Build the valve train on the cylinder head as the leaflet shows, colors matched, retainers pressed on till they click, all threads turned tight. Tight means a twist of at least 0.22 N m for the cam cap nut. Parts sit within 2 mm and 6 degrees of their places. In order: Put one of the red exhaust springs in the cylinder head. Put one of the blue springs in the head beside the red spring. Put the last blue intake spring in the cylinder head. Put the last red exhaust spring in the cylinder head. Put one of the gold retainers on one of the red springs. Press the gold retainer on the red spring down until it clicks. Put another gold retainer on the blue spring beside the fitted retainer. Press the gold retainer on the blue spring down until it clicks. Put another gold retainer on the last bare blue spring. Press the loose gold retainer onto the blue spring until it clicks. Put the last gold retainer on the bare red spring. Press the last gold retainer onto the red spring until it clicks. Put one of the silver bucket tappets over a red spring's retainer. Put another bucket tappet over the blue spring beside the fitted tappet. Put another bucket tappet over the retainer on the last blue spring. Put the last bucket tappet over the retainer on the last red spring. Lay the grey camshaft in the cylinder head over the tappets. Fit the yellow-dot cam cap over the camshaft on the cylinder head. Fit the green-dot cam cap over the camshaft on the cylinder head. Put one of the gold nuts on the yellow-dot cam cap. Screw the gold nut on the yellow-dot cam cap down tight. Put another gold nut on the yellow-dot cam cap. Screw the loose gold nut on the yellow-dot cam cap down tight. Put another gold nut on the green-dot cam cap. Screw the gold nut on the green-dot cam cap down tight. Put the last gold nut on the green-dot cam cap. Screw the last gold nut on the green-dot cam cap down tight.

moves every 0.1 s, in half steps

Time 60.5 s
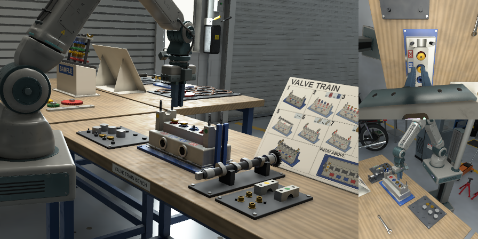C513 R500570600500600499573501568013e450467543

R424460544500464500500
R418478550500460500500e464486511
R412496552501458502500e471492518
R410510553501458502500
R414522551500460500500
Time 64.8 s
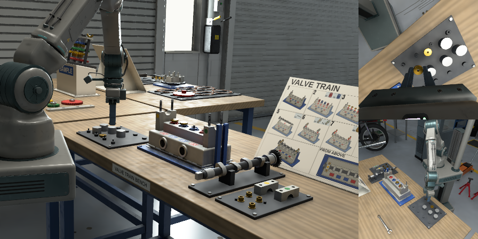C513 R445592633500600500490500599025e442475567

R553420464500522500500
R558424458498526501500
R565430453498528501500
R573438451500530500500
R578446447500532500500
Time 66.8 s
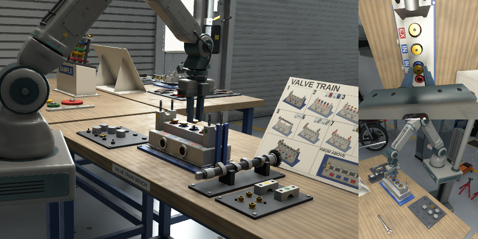C513 R513580586500600499579501562025e457471540

hold
R499498498
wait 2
R502502499
R502504499
R502510499
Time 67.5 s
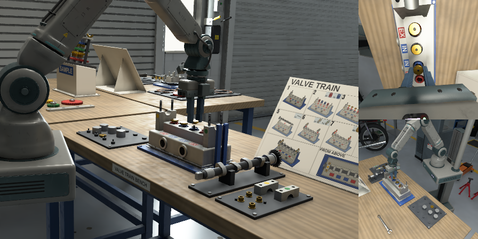C513 R514580586500600499579501562025e458471540

R499514498
R500514500
R500510500
hold
hold
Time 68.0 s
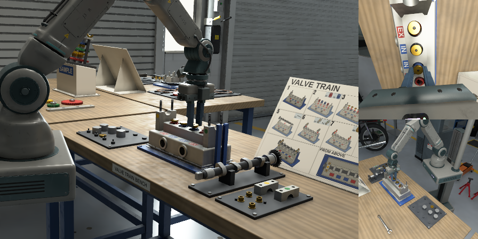C513 R514583586500600499579501562024e459472541

R500500500
hold
R500500500500500500510
R500500500500500500509
R500498500
R498490501
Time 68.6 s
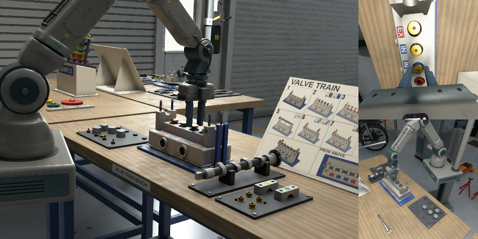C513 R514583586500600499579501562033e459472541

R497484502
R497486502
hold
hold
R502498499500500500480
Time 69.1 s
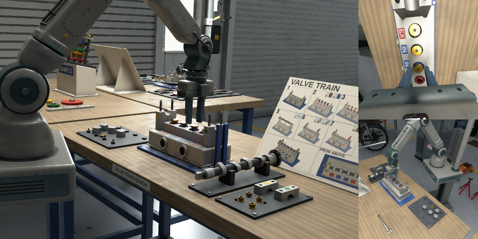C513 R513580586500600499579501562033e458471541

hold
R500500500
hold
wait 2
R500508500
R500518500
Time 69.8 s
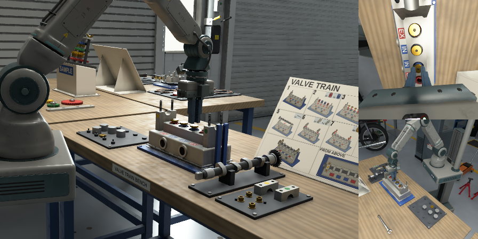C513 R513580586500600499579501562013e458471541

R500522500
R499522498
R499530498
R500534500
R500534500
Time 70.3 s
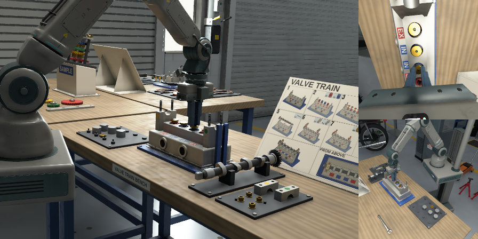C513 R513582586500600499579500562013e459472541

hold
hold
R500522500
R500508500
R500492500
R498472501
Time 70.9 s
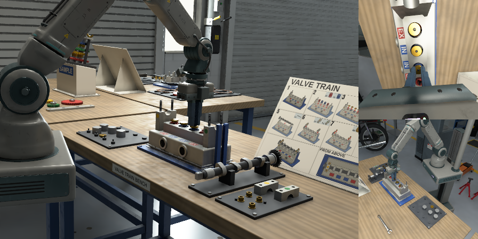C513 R513582586500600499579501562013e458472541

R488452508
R474446515
R456448531
R439450542500500500529
R425460550
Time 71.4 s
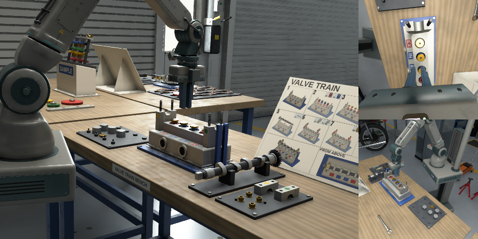C513 R504568593500600499579501562015e449465540

R420472554
R418484558
R418492558
R417502556
R415508557
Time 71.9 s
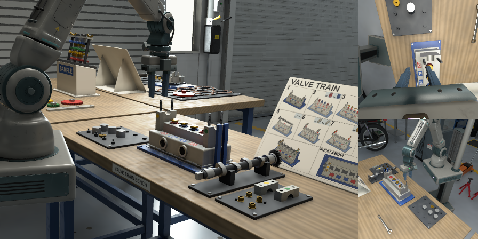C513 R482564608500600499579501562042e440462544

R416516559
R418524558
R420530554
R422534553
R422542553
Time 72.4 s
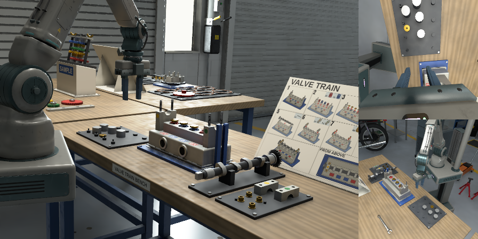C513 R460571624500600499579500562042e436464554

R425548553
R428552551e484526556
R432558546
R439564542
R447566536
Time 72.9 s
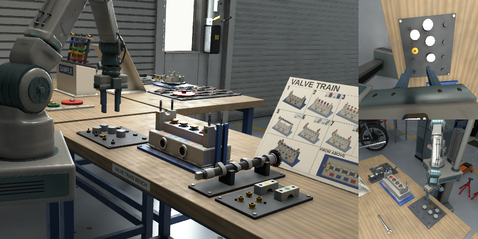C513 R441586637500600499579501562042e432472569

R462562527
R476556518
R488544508
R495530503
R500514500
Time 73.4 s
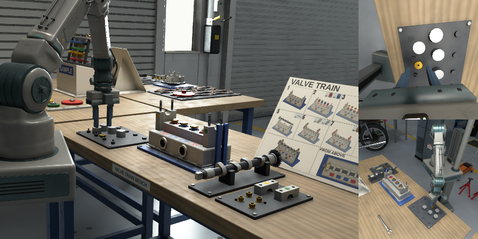C513 R434600642500600499579500562042e431480579

hold
hold
hold
R500514500
R498530501
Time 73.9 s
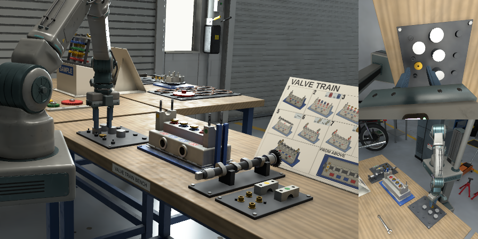C513 R434602642500600499579500562042e431481579

R498532501
R500524500
R500516500
R500510500
hold
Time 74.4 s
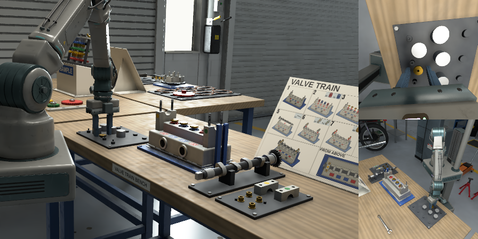C513 R434608642500600499579500562042e432484582

R500502500
R500502500500500500460
R500502500500500500460
R501500497500500500475
hold
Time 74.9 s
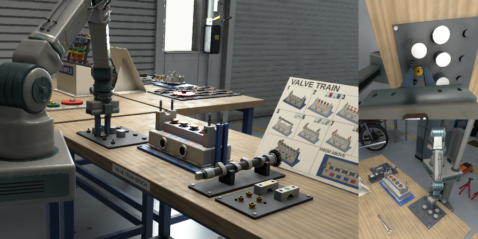C513 R434608642500600499579500562025e432484583

R500500500
hold
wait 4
R500480500
R501460497
R506444494
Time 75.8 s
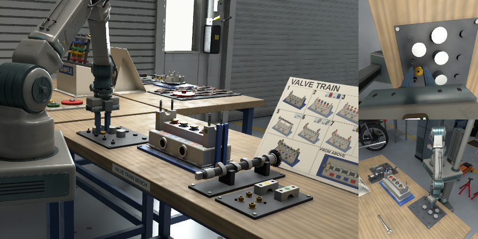C513 R434604642500600499579500562025e432482580

R511438491
R526430481
R542426468
R557426459
R562430453
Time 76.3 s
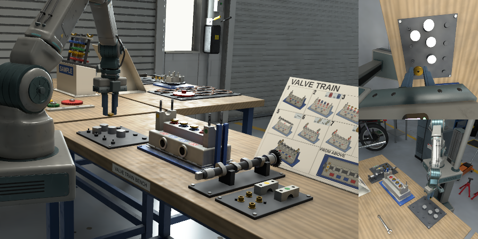C513 R443585635500600499579500562025e433471567

R566438451
R571444447
R574450445
R576454444500500500500
R577462443
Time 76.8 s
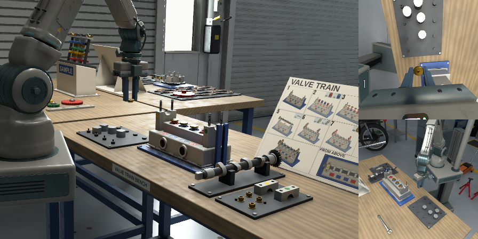C513 R463570621500600500579500562025e436463551

R579466442
R582472440
R581478438
R583484437
R584490439
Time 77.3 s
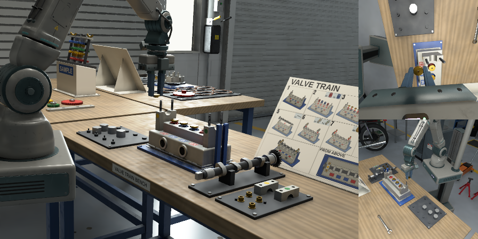C513 R485563604500600500579500562024e439461541

R586498438
R586504438
R584514439
R582522440
R577532443
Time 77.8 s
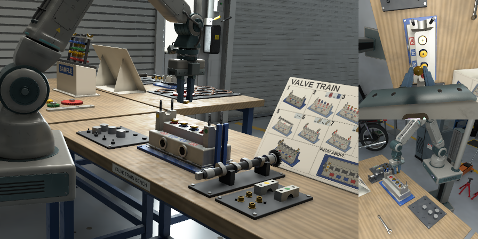C513 R508565587499600499579501562024e449464536

R571542447
R554548458
R538548473
R518540488e520516509
R507530496
